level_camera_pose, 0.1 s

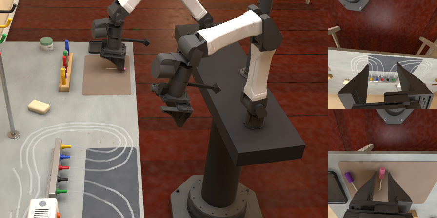R -113 1141 1715, -8 100 0, -1 0 -100, 32. L 93 965 1179, -27 96 -8, 30 0 -95, 75. Camera 1163, 3 62 78, 100 -5 0
R472785679492600500499500400032 L523741545473596492530500405075

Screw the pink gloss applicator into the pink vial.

R471787679491600500498500400032
